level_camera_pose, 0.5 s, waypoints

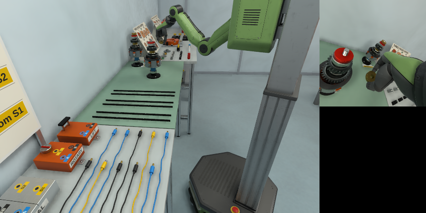R 0 281 1354, -4 100 8, -76 -8 65, 19, tips 15 22 124, 14 69 125, 6 45 63, -10 43 56. Base. Camera 1303, -2 51 86, 100 4 0
R500570588496600508424492565019t500500500i500500500m500500500r500500500 B500500500

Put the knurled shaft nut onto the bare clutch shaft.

R487555571498600503412497547004t501515497i502486496
